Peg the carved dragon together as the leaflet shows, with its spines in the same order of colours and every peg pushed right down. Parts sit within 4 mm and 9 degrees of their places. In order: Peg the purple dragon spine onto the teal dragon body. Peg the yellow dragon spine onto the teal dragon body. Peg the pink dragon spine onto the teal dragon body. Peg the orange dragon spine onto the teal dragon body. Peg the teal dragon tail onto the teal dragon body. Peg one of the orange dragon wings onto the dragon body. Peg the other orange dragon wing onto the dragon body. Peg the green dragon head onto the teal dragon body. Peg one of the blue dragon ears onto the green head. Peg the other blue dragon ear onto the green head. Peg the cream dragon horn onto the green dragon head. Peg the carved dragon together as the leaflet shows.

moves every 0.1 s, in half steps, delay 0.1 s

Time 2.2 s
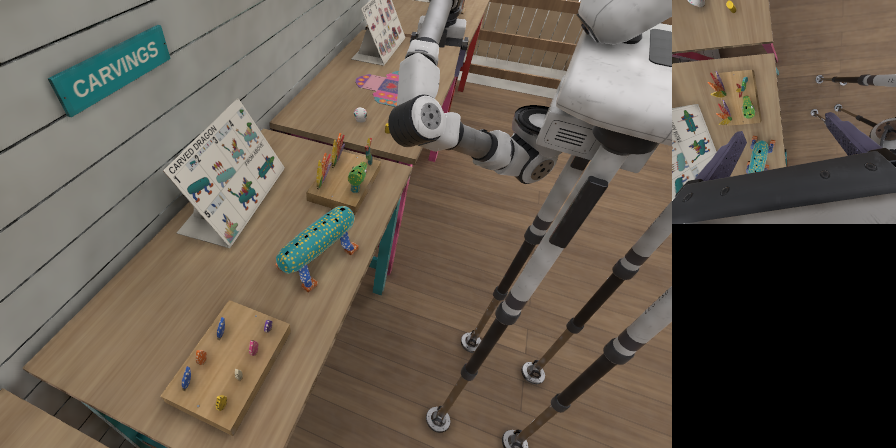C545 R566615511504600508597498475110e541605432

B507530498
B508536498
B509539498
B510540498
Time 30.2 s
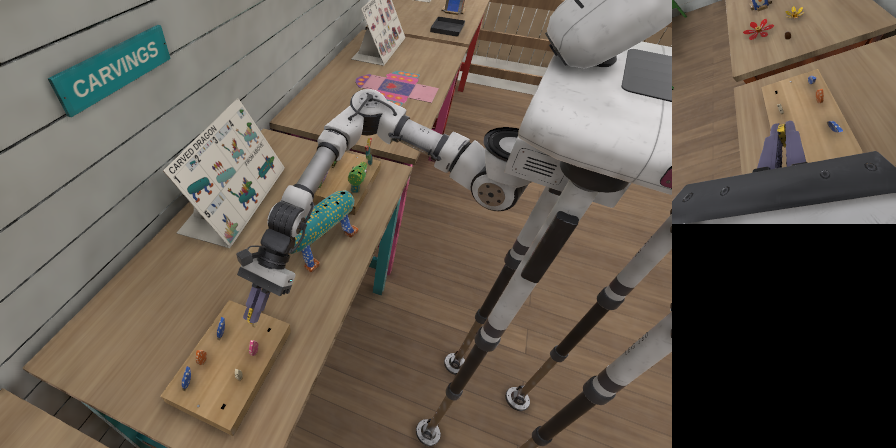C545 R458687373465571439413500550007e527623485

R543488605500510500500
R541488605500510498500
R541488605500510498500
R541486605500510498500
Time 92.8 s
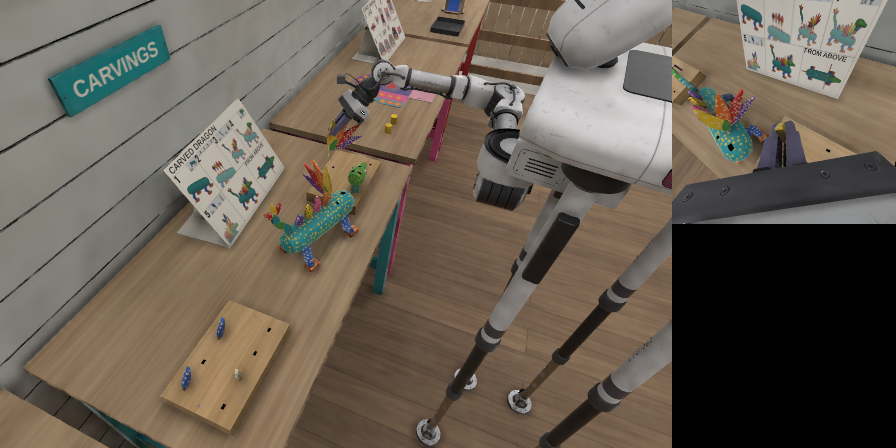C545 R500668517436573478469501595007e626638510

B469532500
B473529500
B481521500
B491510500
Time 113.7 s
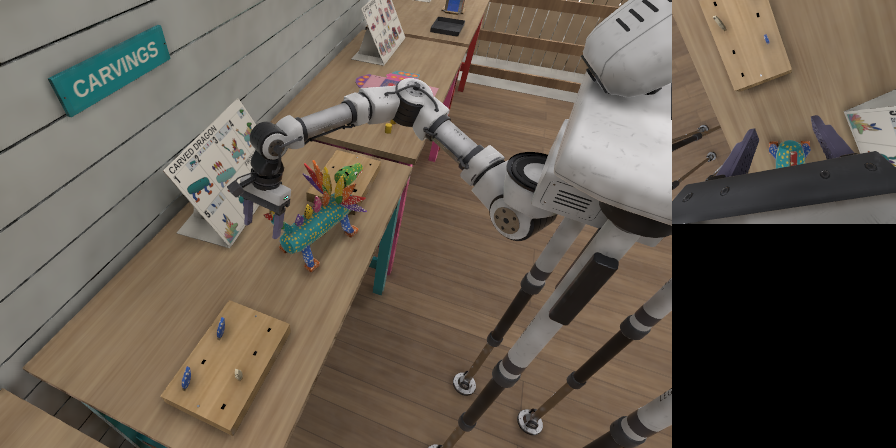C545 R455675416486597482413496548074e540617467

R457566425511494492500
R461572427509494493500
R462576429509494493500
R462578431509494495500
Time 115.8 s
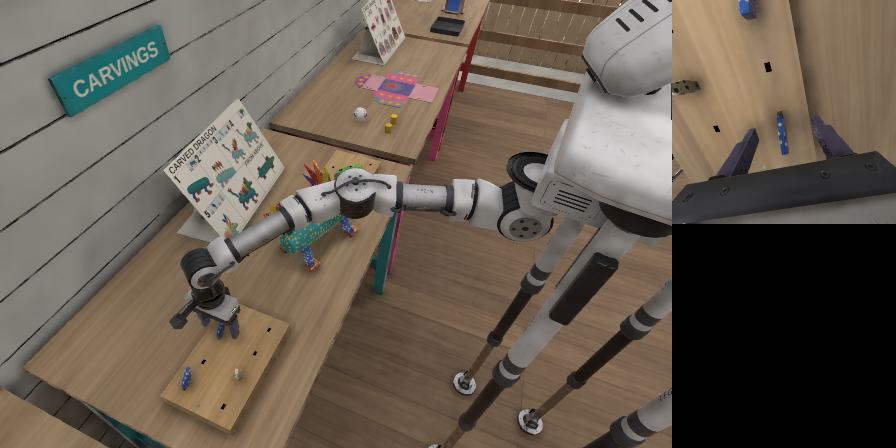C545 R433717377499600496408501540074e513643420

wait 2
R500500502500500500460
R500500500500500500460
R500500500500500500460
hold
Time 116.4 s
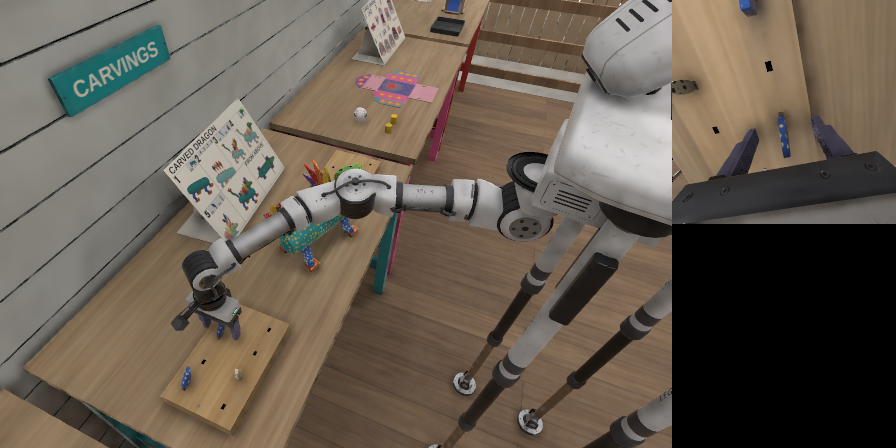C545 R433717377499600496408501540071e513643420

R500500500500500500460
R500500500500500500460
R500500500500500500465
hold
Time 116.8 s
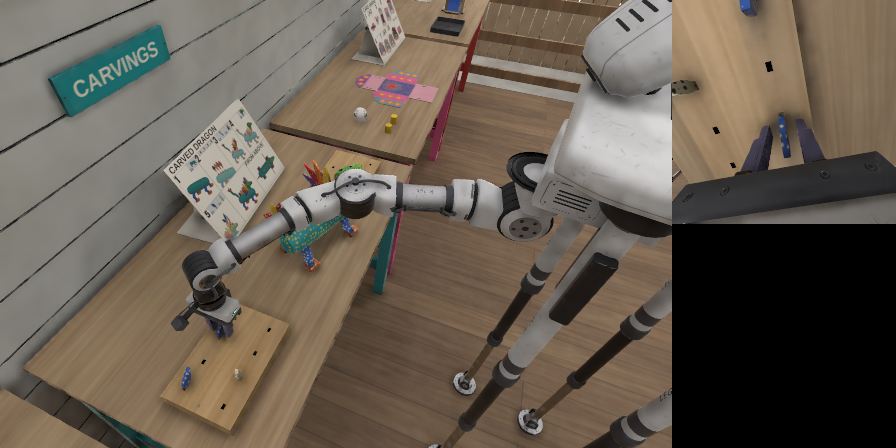C545 R433717377499600496408501540024e513643420

hold
hold
hold
hold
R500472500
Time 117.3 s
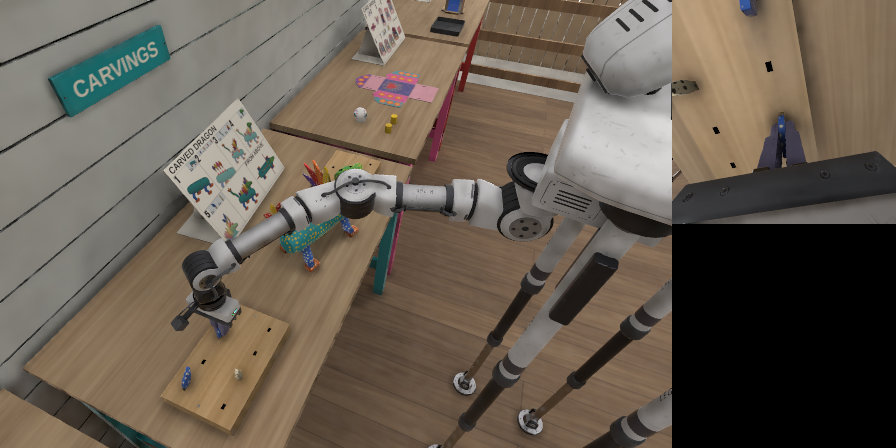C545 R433717377499600496408501540007e513643420

R503444504500498500500
R517426522500492500500
R534430544502486500500
R549438562502478500500
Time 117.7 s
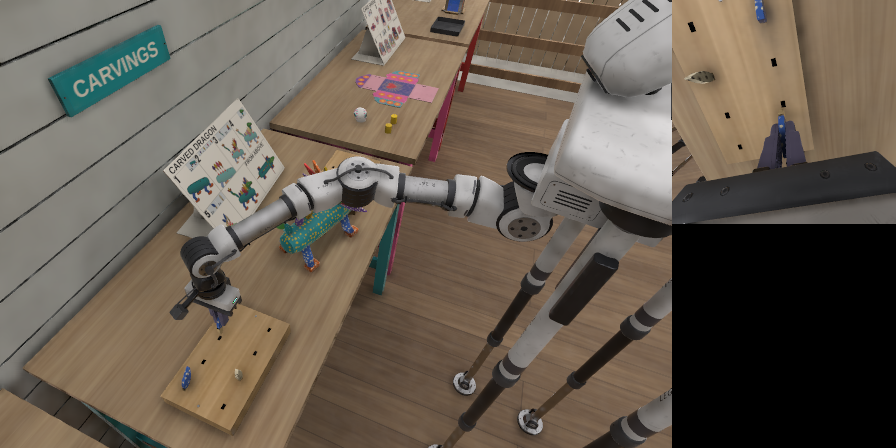C545 R437704381498600496406500535007e515635428

R559444570500472500500
R563444574500470498500
R563444576502470498500
R563446576502470498500
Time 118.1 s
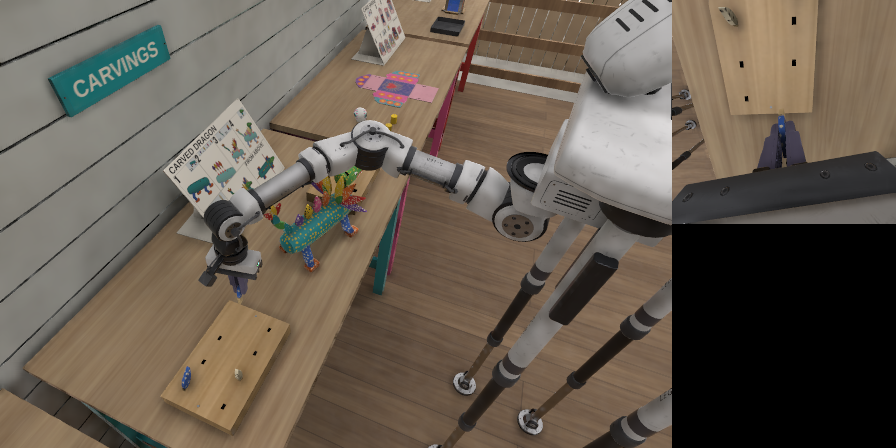C545 R449692395498600497401499515007e524625448

R563446576502470500500
R563448576502470500500e563456572
R564450578502470498500
R564452580500470498500
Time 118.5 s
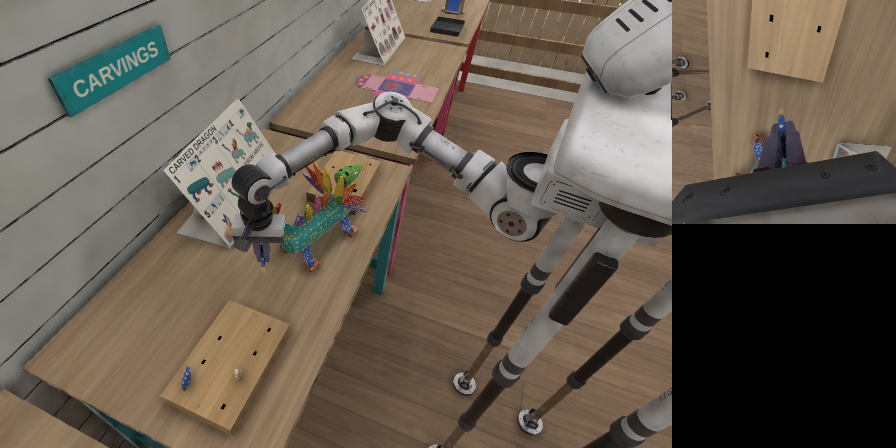C545 R462682411498600498400498494007e537616463

R564456582500470500500
R563460586500470500500
R559464589502468500500
R553468591500468498500
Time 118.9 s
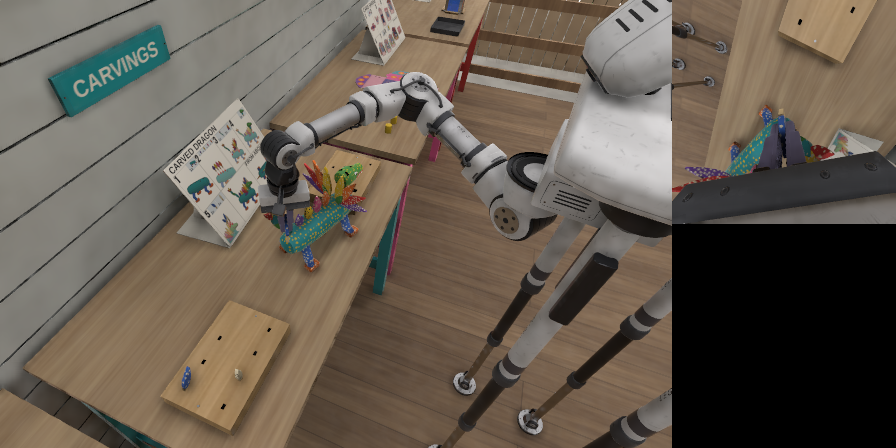C545 R475673428497600498404497472007e553612476

R550472594500470498500
R548472596500470500500
R544472599500470500500
R542472599500470500500
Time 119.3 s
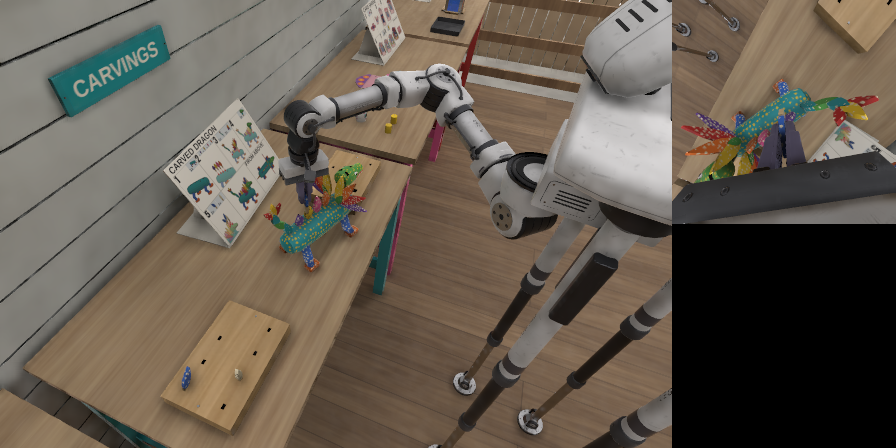C545 R485667448497600498412496452007e569612485

R540474599500472500500
R542478599502472500500
R544482599502472500500
R545490593500474500500
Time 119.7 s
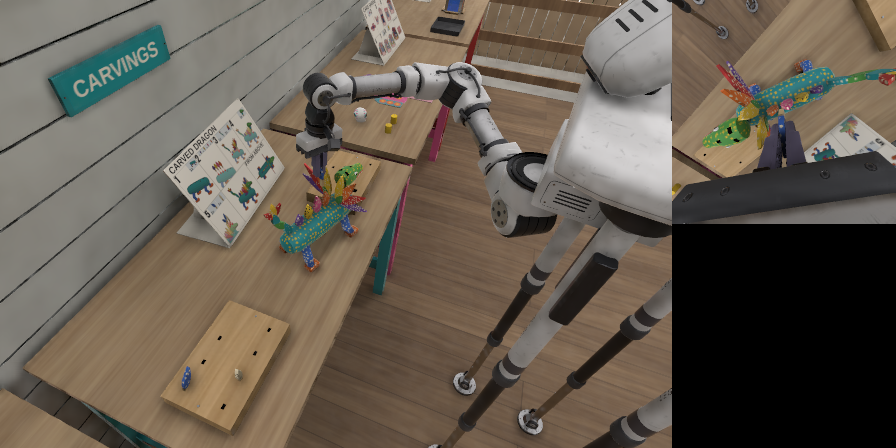C545 R494662468497600498424496435007e583614491

R542496585500478500500
R536502572500484500500
R531506558500490500500
R523506545502494500500
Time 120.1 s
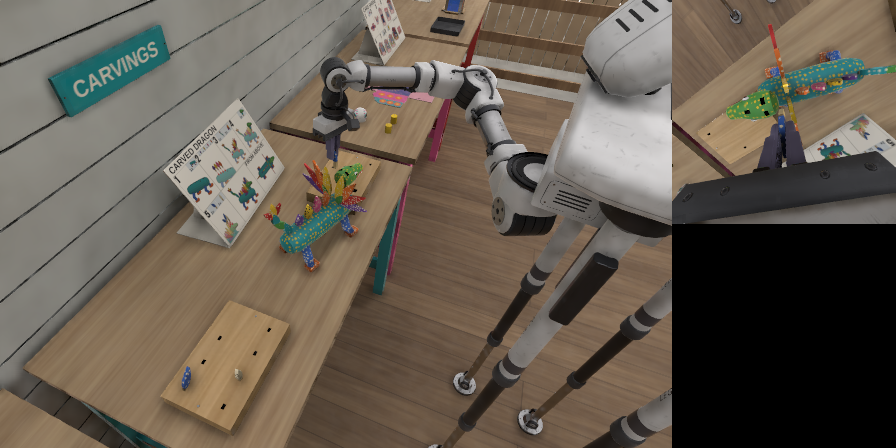C545 R502662484497600497433495426007e592617493

R517506534
R509510519
R503512506
R500510500
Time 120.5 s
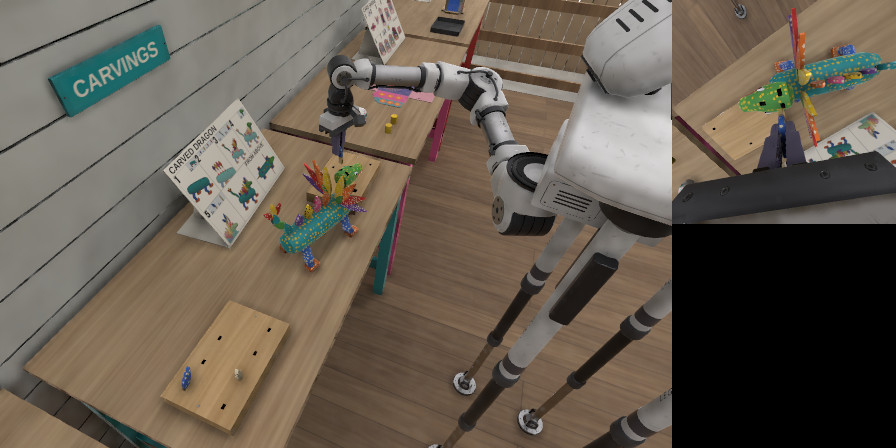C545 R504664488497600498434496425007e595618494

R500508498
hold
R500504500
hold
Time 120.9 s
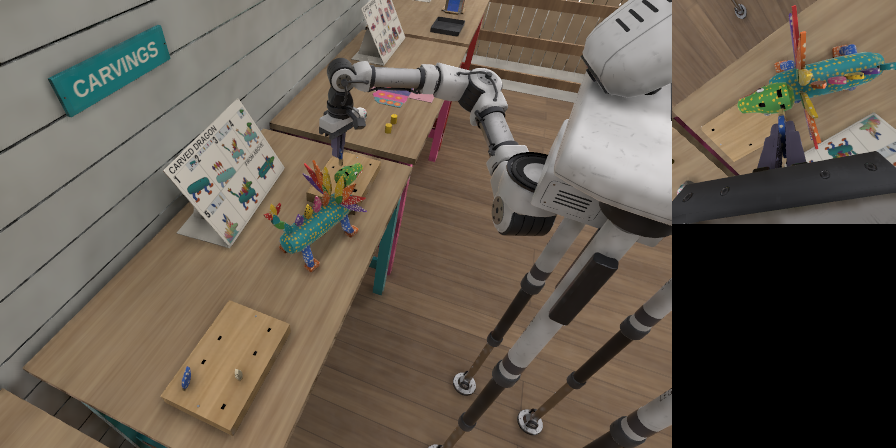C545 R504665488497600498434496425007e595619494

hold
hold
R500500498
R500504498
R499506496
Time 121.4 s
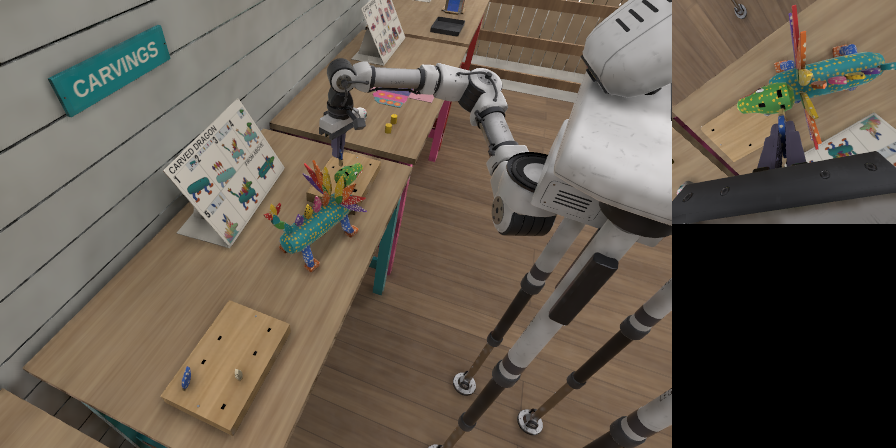C545 R504666488497600498434496425007e595619494

R500506498498500500500
R500506498
R500508498
R500512498
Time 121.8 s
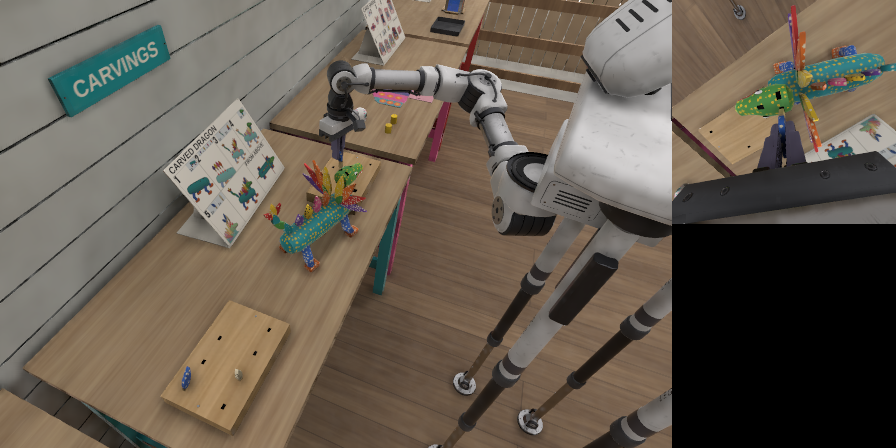C545 R504667487497600497434496425007e595620494

R500512500
R500512500
R500512500
R500512500
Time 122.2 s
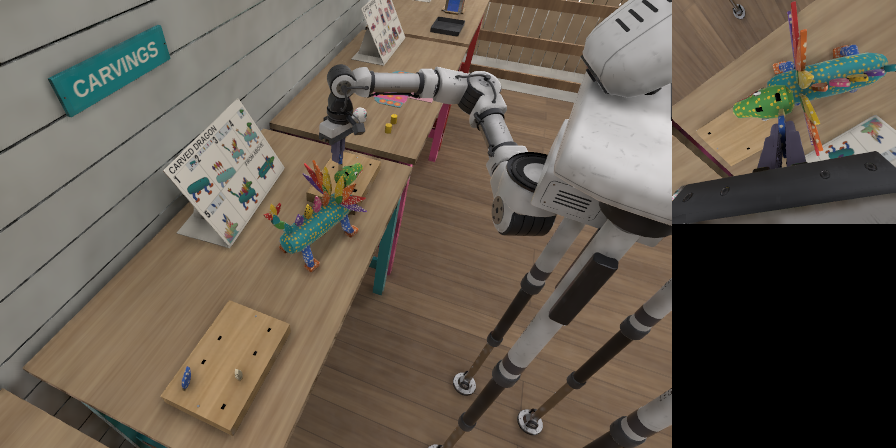C545 R504670487497600497434496425007e595621495

R500512500
R500512500
R500512498
R500512498
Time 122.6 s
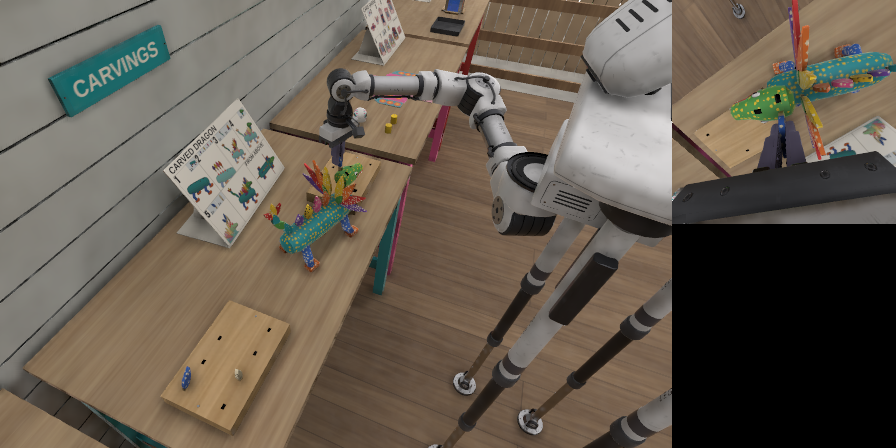C545 R504672487497600497434496425007e595622495

R500512500
R500510500
R500512500
R500500500
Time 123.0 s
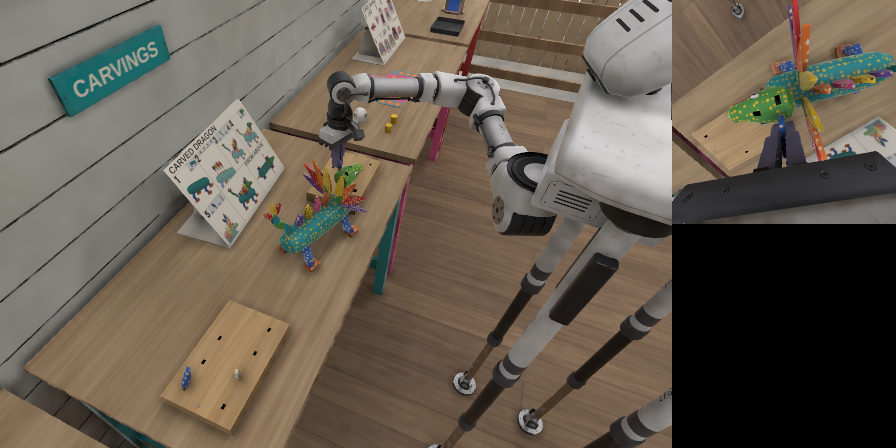C545 R504673487496600497434495425007e595623495

R500500502
hold
hold
hold
hold
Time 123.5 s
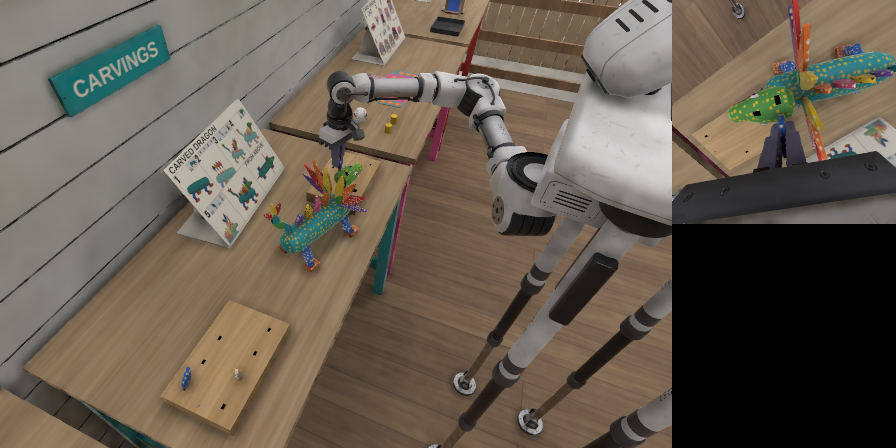C545 R504673487497600497434496425007e595623495

R500500500500500500527
hold
hold
hold
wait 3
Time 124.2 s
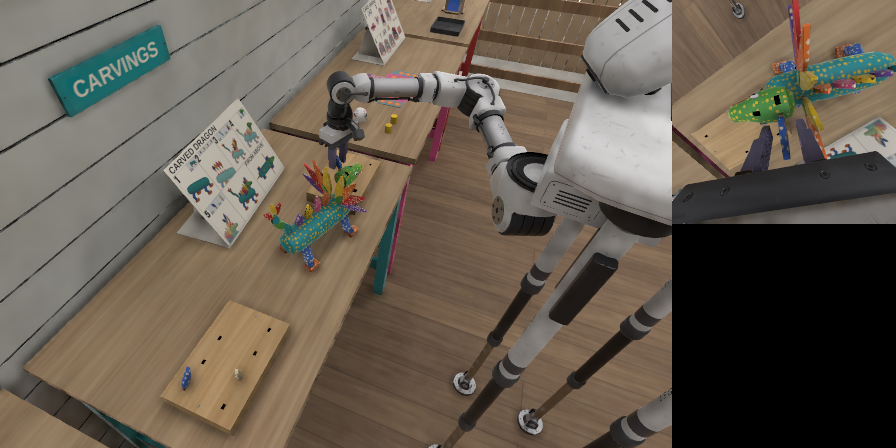C545 R504673487497600497434496425034e595623495

hold
R502498498
R510484486
R518470467500504498500
R509460436497512492500
R491462410492520489500
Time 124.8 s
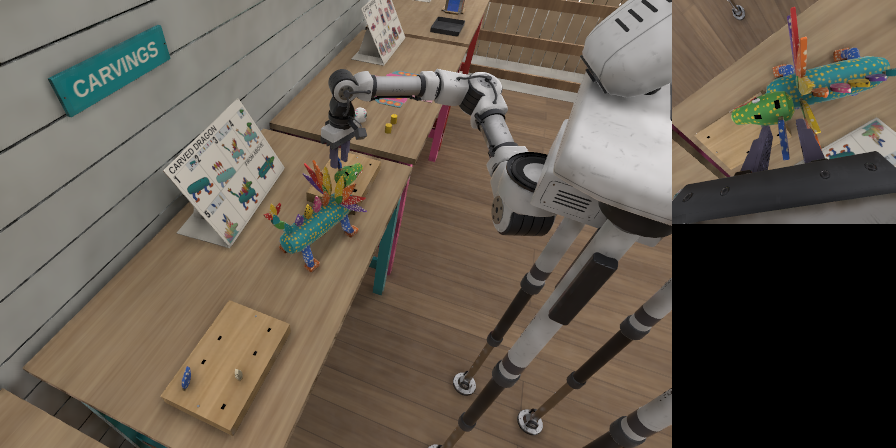C545 R506669483498600497432496427034e596619494

R471474397490524487500
R459490395490526487500
R449500396488526490500
R445506397489524492500
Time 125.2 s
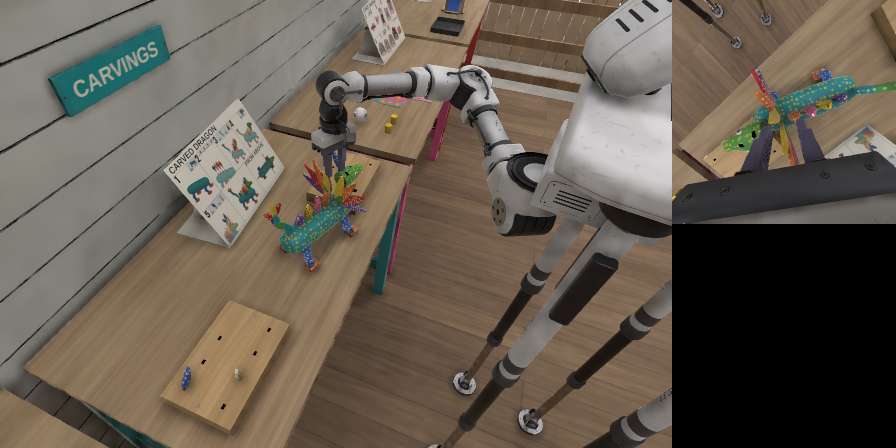C545 R500665462505599490420498440034e581616491

R443510399487524494500
R443514399487524494500e423502471
R443514397487524494500
R443512397487524494500
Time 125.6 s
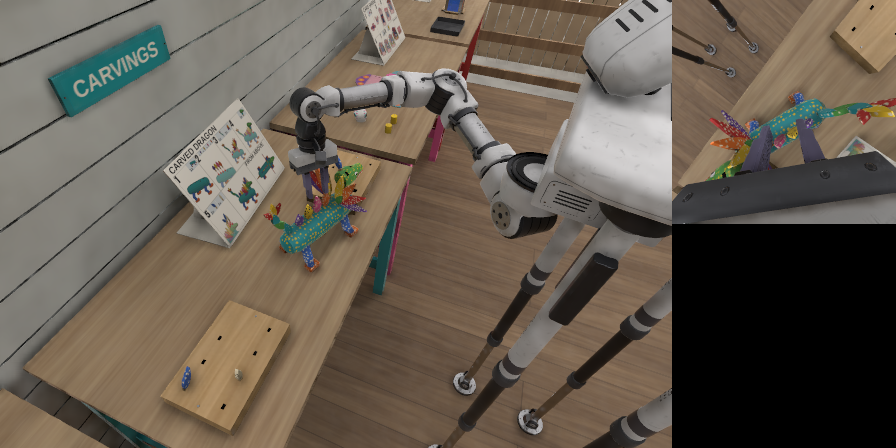C545 R488667441508598480411498455034e564616485

R445514397485526496500
R443518399485526496500
R442524401485526496500
R440528404486526498500
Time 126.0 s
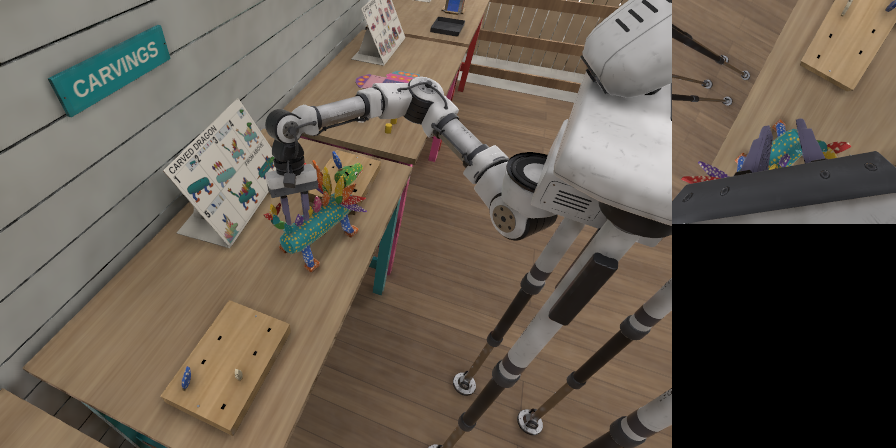C545 R476670420508595469404499472034e550621477

R438536406484526498500
R437542410482524499500e446532459
R435548412482524499500e450536459
R433550415482524501500
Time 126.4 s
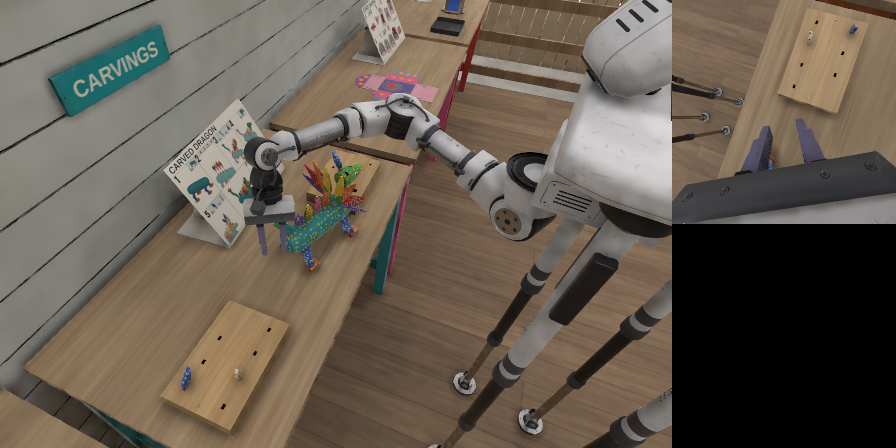C545 R463677400504590457401499489034e538627468

R434552417482524501500
R434554420482524503500
R434554420482524503500
R434554420482524505500
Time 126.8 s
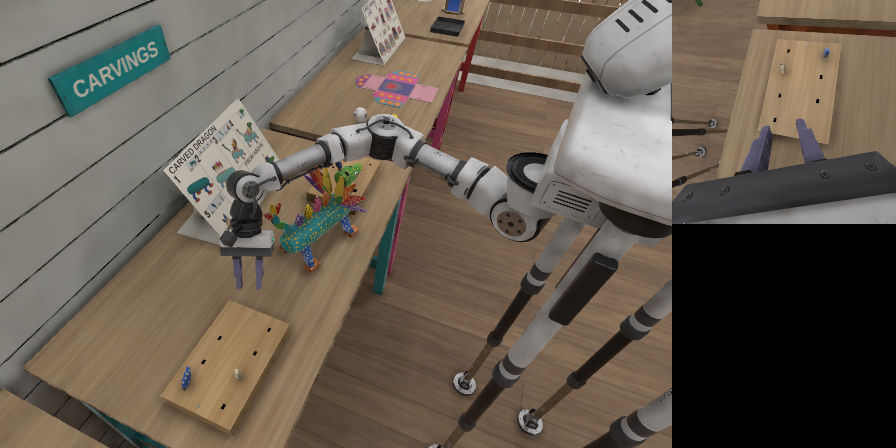C545 R449688383496584446400500506034e528638459

R432556419482526505500
R432556421482526505500
R434556420483524506500
R436554422483524506500
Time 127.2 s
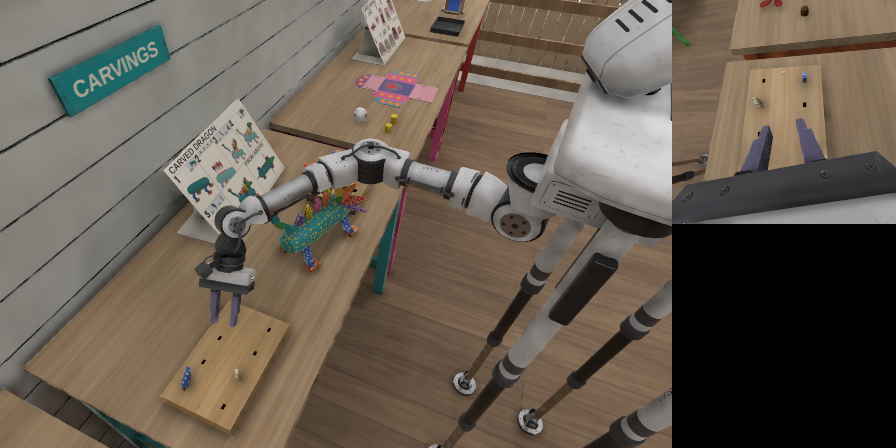C545 R435700366485576437403500524034e521648447

R441550424485520506500
R448546431489518506500
R457540441493512505500
R467534452495508505500
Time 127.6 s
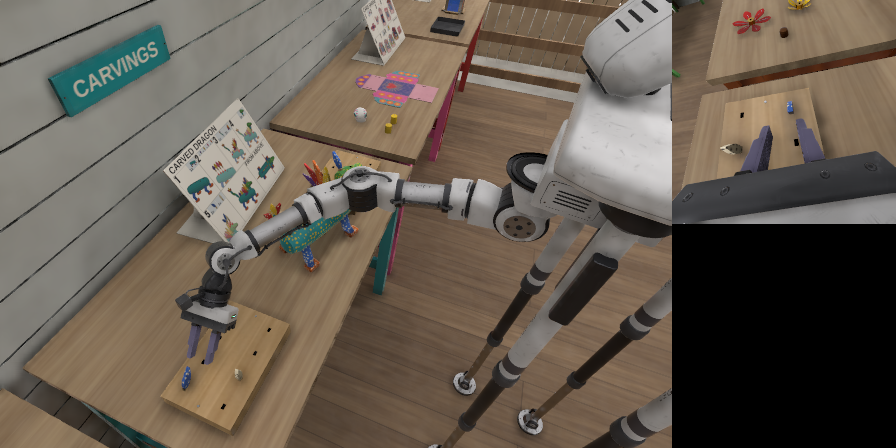C545 R424710351474570433407501537034e517657432

R477524463
R486520474
R492512487
R495510497
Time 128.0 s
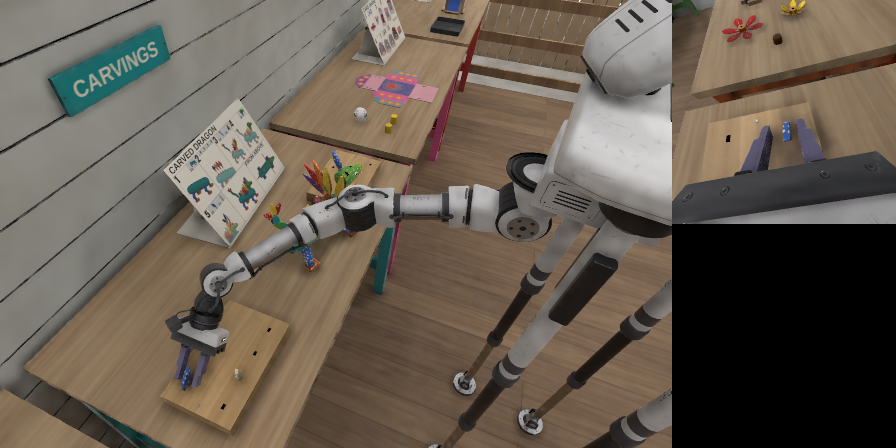C545 R420715344472568432408500539034e515660424

R498506500
R500504500
hold
hold
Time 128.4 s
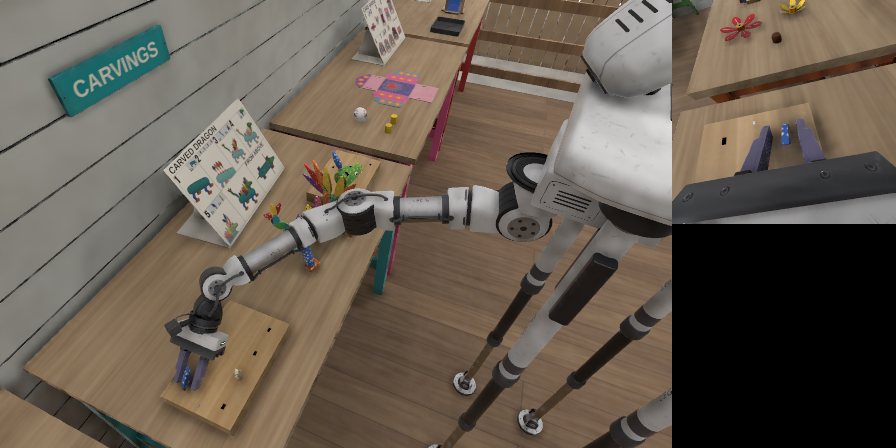C545 R420716344471568433408500539034e516661424

hold
R498500500500500500466
R496500503
R496500501
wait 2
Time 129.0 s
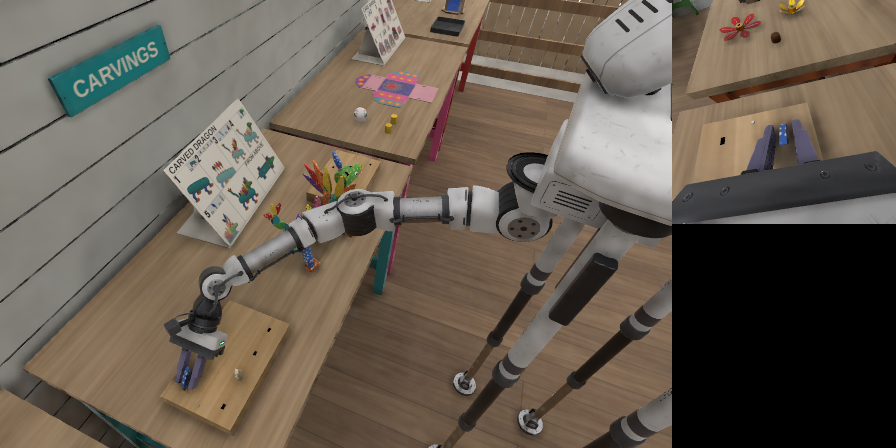C545 R419716344472568432408500539010e515661423

hold
hold
R500472502
R503444506500502500500
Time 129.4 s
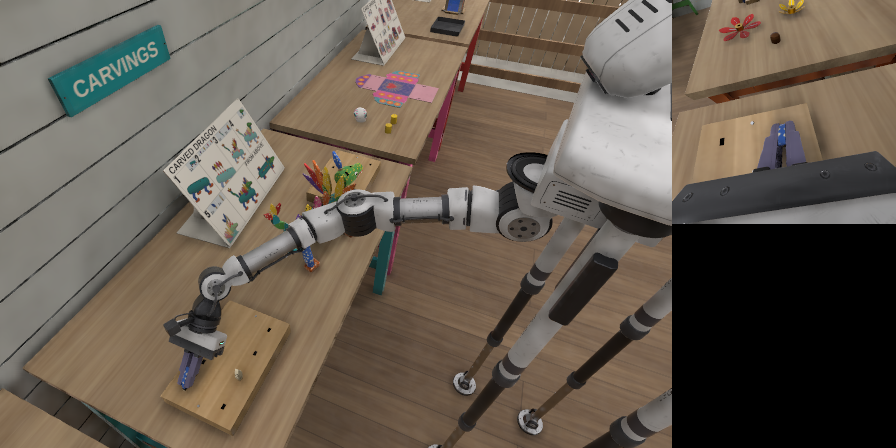C545 R419715344471568433408500539007e515660424

R516430528500512500500
R534440554500522500500
R547450576500530500500e531414617
R555456585500534498500
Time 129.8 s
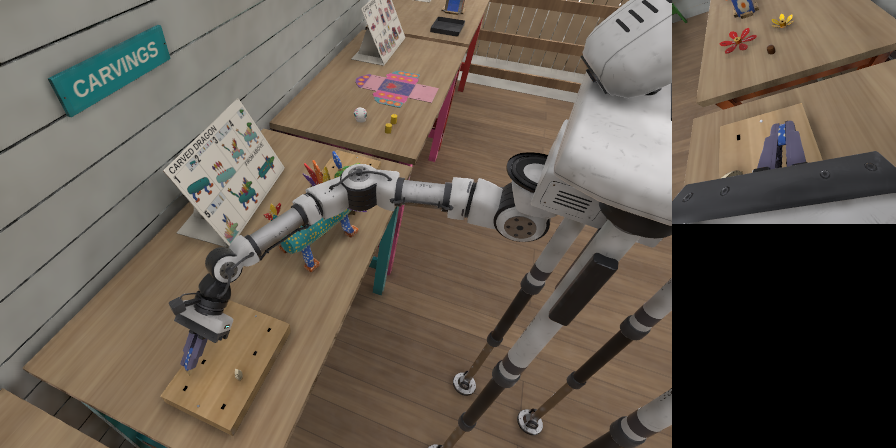C545 R425702353462568437414499552007e519647442

R559460589500536498500
R559464589500538498500
R557462591502538498500e559360542
R559460591502538498500e565394543
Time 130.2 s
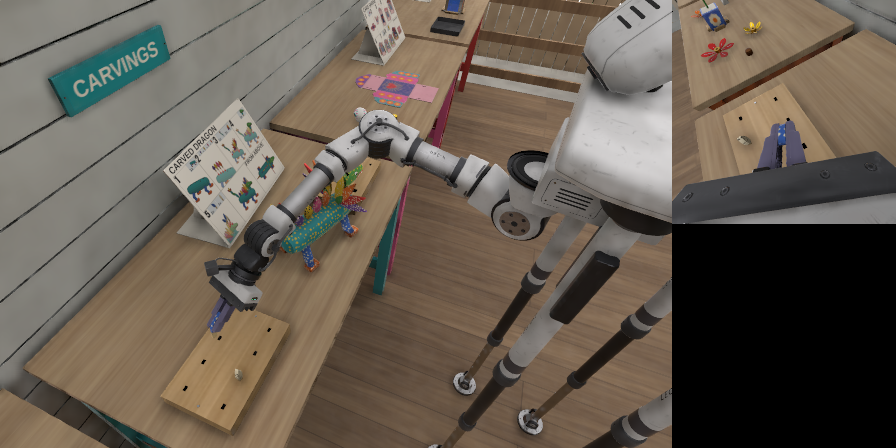C545 R437694372447568450431500572007e530619457

R561460588500538498500e570456567
R559460587498538498500e573512589
R557460589500540500500e575528588
R555460591500540500500
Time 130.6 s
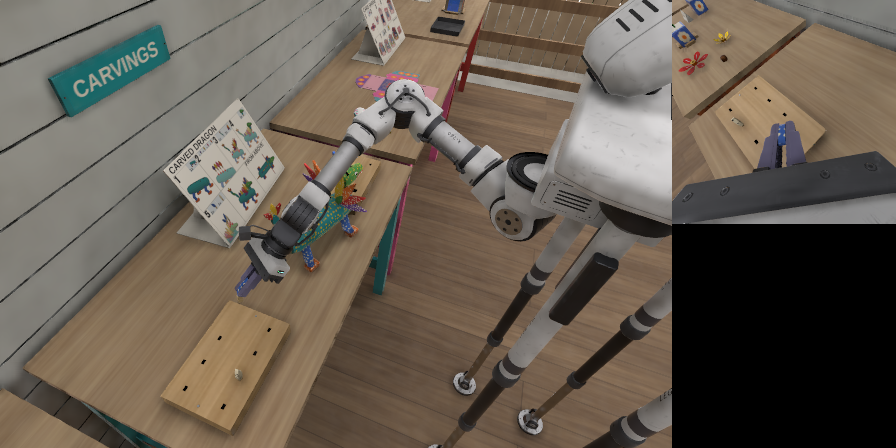C545 R450686390437569465453501588007e546616472

R555460591500540500500
R556462593500538500500e579508555
R556464595500538500500e577510548
R554466597500540500500
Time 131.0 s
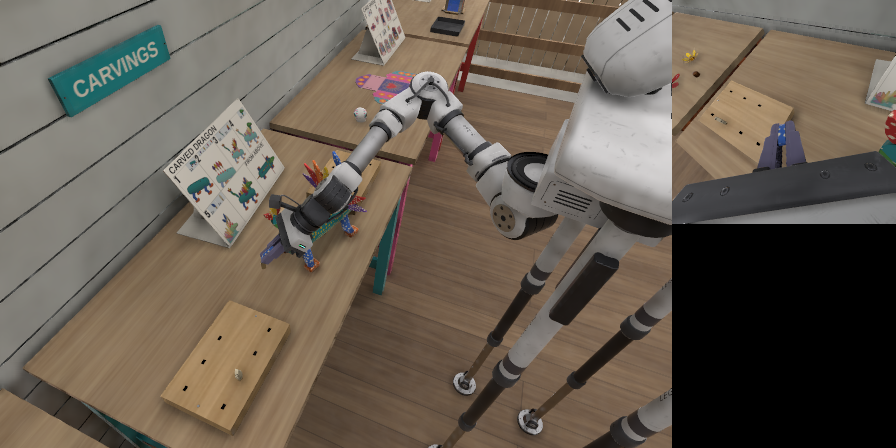C545 R462679409430569483478502598007e562617484

R553466600500540500500
R553466600500540500500e579496529
R551468604500540498500e577512529
R549468604500540498500
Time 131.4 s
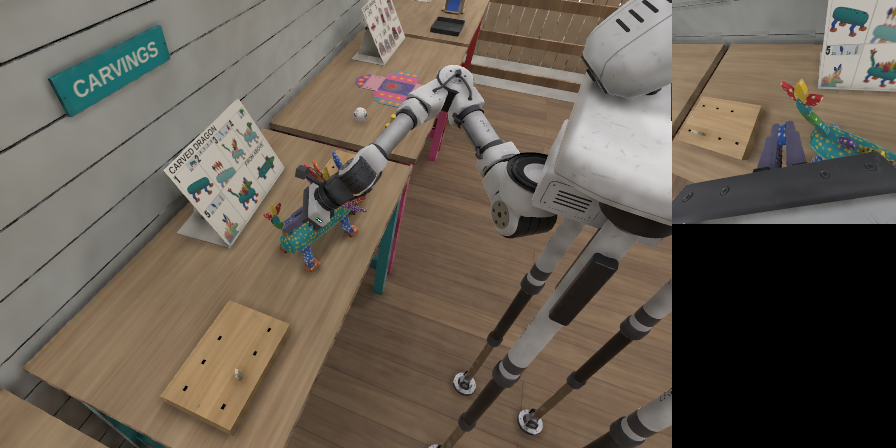C545 R474672429428569503506502600007e579616490

R549468606500538500500
R549470606500538500500
R551470606500538500500
R553472604500538498500e574478498
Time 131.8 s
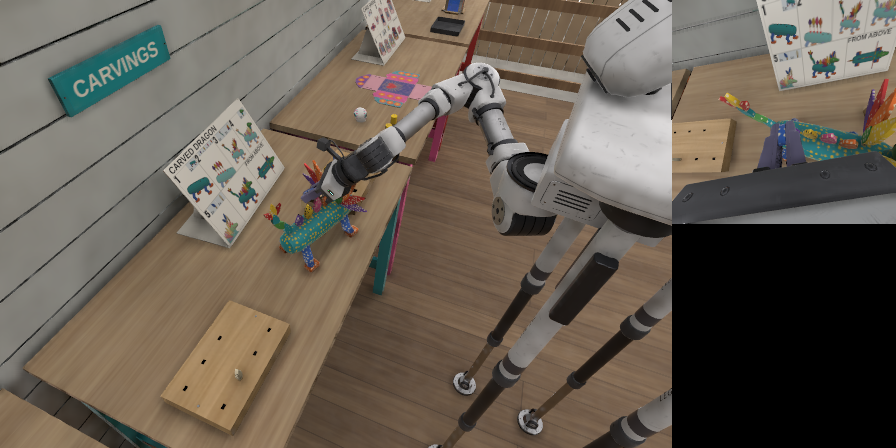C545 R485666451431570521532503595007e596614493

R558476599500538498500e573498502
R562480594500538498500e568522507
R567486585500536498500e565522503
R567492575500532498500e566504495
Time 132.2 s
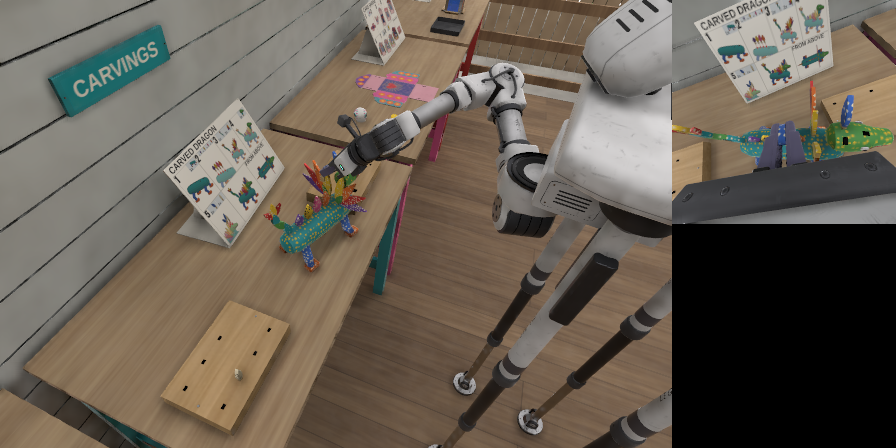C545 R498662470440571538556503583007e611616493

R561496558500522498500
R553502543500514500500
R541506531500508500500
R531508522
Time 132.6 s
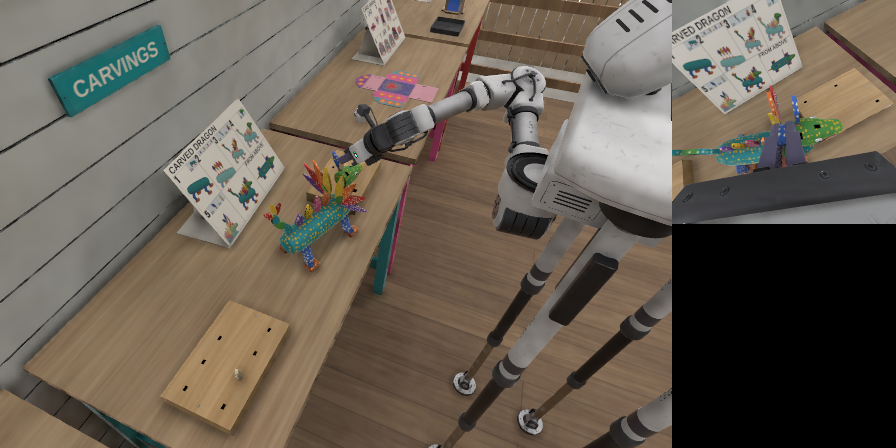C545 R509662480445571544565503576007e623617491

R518508512
R507510503
R500510500
R500508500
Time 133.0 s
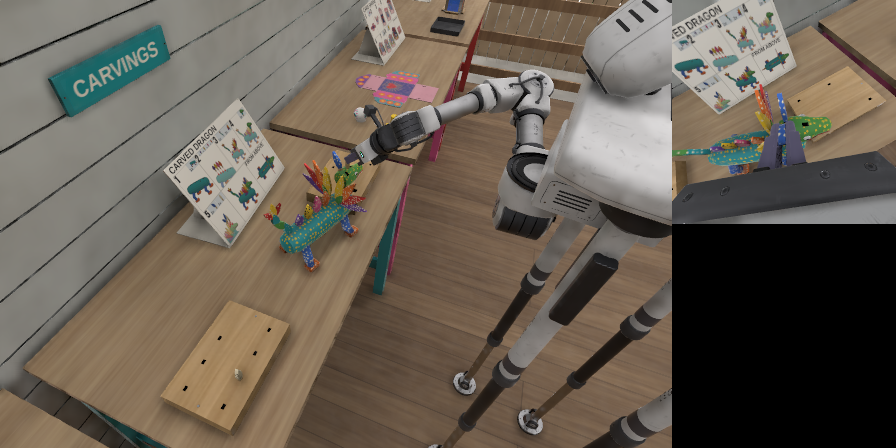C545 R512664481445571545565503576007e626618491

R500506500
hold
R500502500
hold
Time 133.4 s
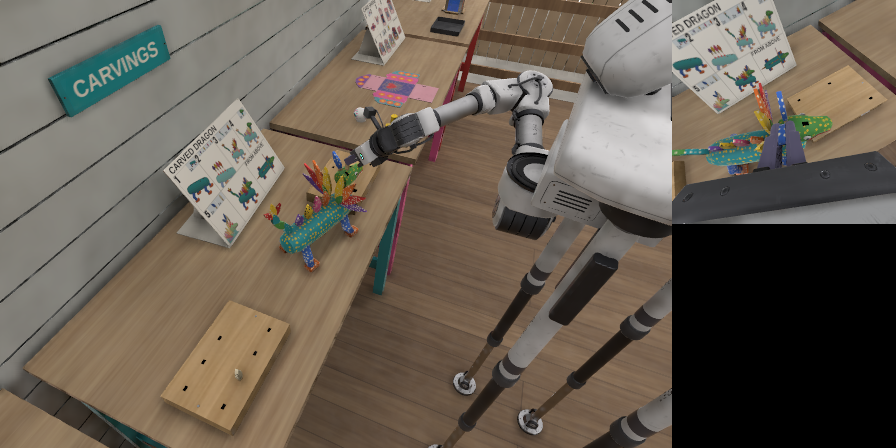C545 R512665481446571545565503576007e626619491

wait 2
R500502500
R500506500
R500510500
R500510500
R500510500
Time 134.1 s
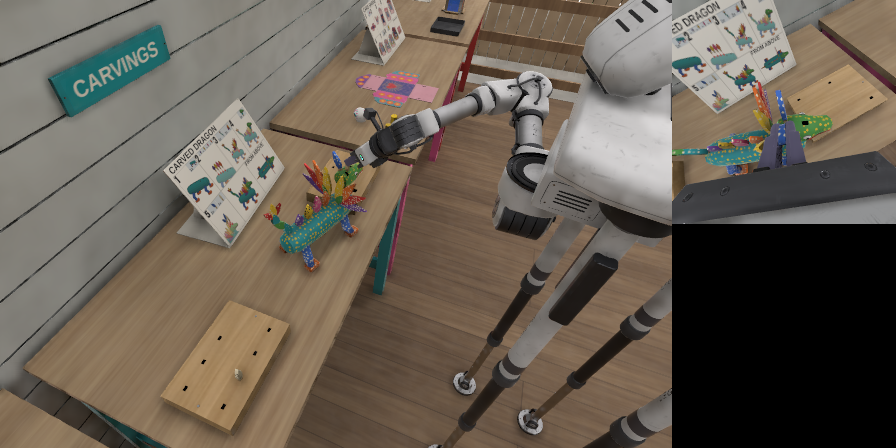C545 R512666481446571545565503576007e626620491

R500512500
R500512500
R500512500
R500512500
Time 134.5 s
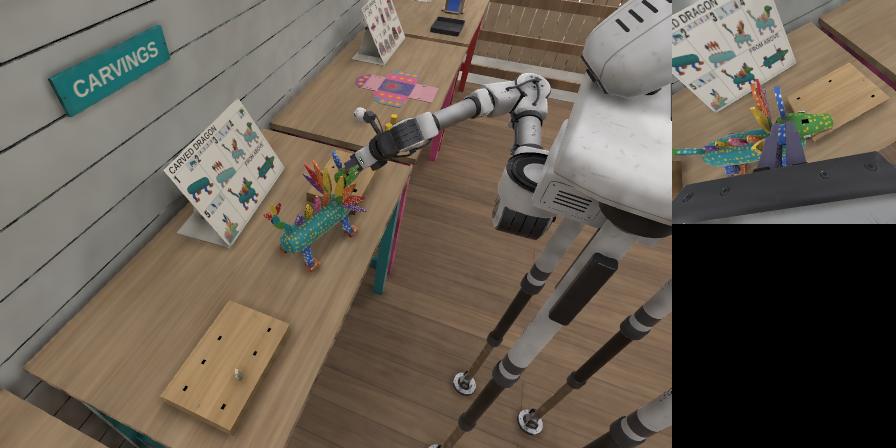C545 R512669481446571545565503576007e626621492

R500512498
R500512498
R500512500
R500512500
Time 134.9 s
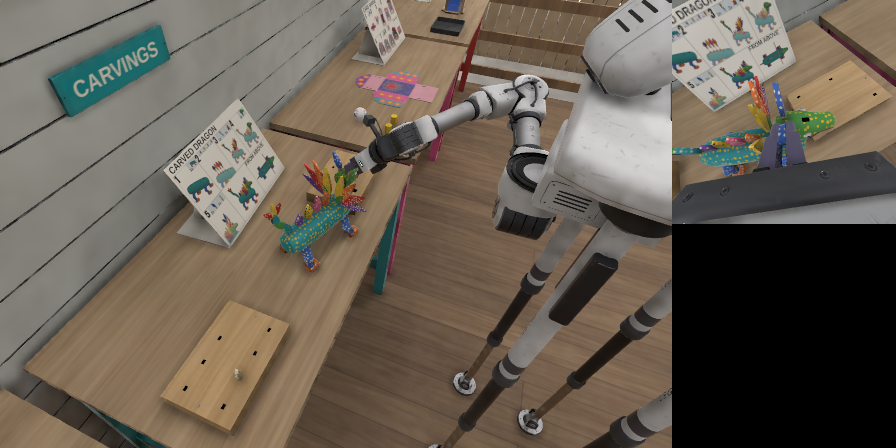C545 R512671481446571545565503576007e625622492

R500512500
R500512500
R500512500
R500500500
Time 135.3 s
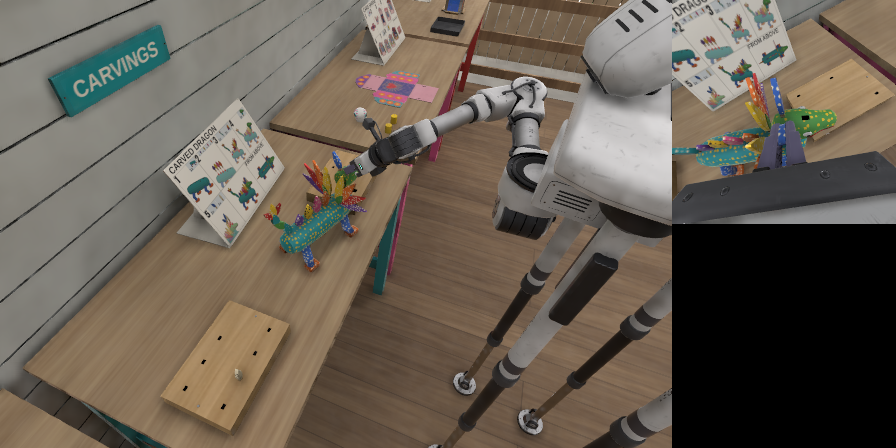C545 R512673481445570545565503576007e625624493

hold
hold
hold
hold
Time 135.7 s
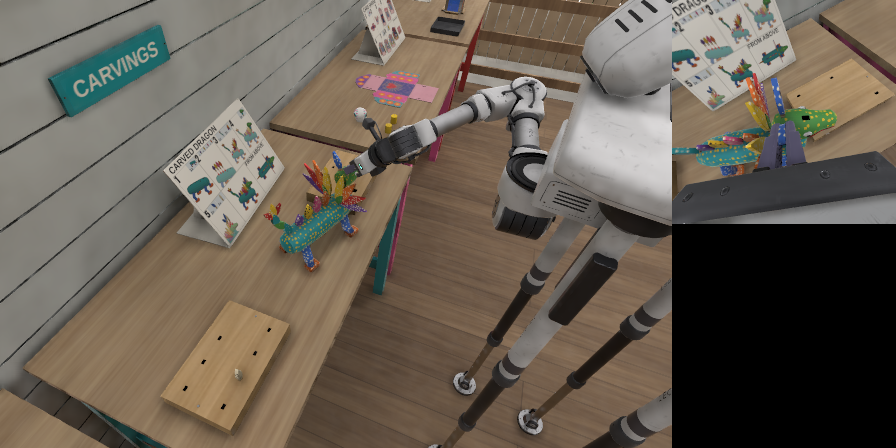C545 R512673481446571545565503576007e625623493

hold
R500500500500500500527
hold
hold
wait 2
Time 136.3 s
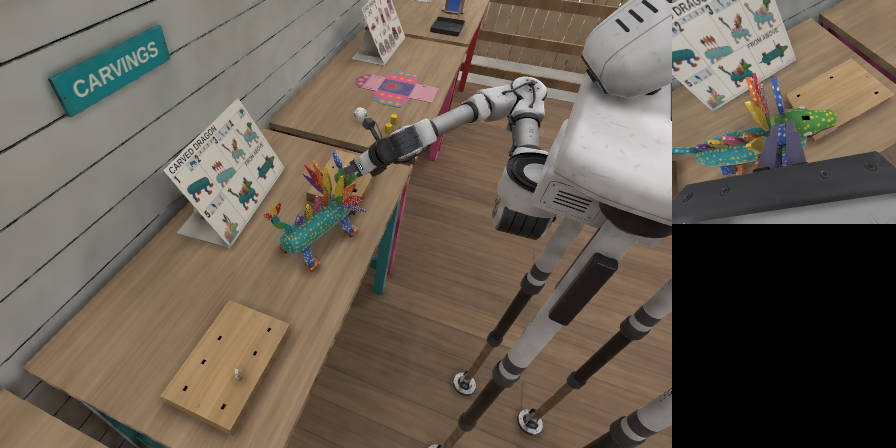C545 R512673481446571545565503576016e625623493

hold
R498500502
R491486505
R479468509500496500500
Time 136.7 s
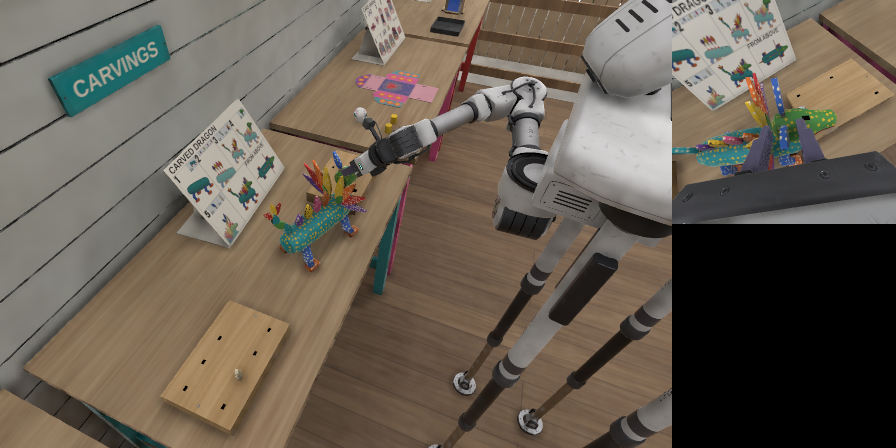C545 R511673481446571545565503576034e625623493

R462464491500482498500
R447470465500470498500
R440486436499462496500
R444500417500460498500
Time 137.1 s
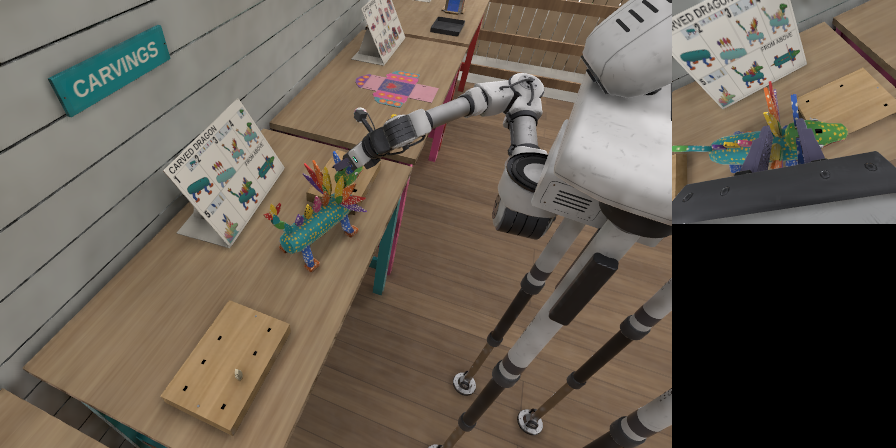C545 R503666477440572536554502584034e618621494

R448516406500460498500e441504508
R451526400500462498500e432506508
R453530396500462498500e426512506
R455534393497460496500e424520505
